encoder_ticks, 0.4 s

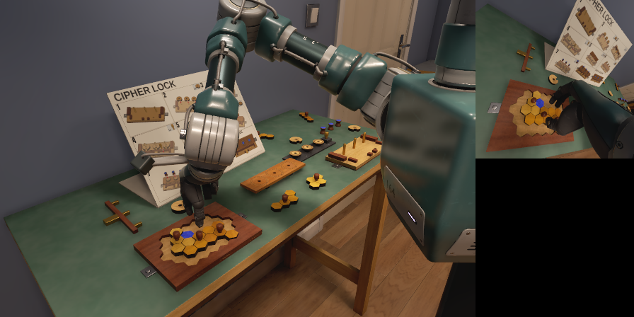R joints 118 25 -120 122 89 -97 157, 438 -102 81, 0 1 -100, 38 -93 -1, 28, tips 15 25 124, 24 68 126, 6 68 125, -10 40 66, -21 39 59. Torso joints 640. Base. Camera 328 431 461, 4 -90 -44, -100 -3 -3
3387,2337,680,3430,3055,949,3834,28,15,25,124,24,68,126,6,68,125,-10,40,66,-21,39,59,640,0,0,2048

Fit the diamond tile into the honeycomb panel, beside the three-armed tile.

3403,2343,691,3425,3076,939,3814,28,15,25,124,24,68,126,6,68,125,-10,41,65,-21,39,59,640,0,0,2048
